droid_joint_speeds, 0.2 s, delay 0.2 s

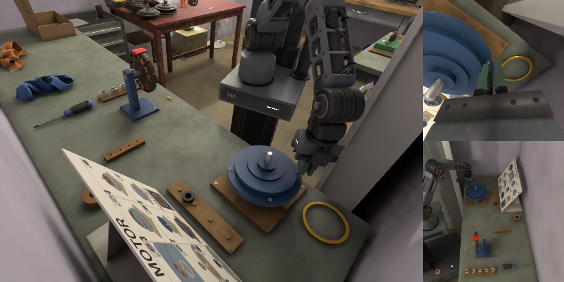R joints -33 38 91 0 51 10, 481 276 109, 0 -1 -100, -40 91 0, 8. Torso joints 493. Base. Camera 944 212 547, -67 -29 -68, -44 89 5

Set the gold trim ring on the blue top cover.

[0.09, 0.45, -0.84, 0.12, 0.50, 0.95, 0.69, 0.000, 0.000, 0.000, 0.00]
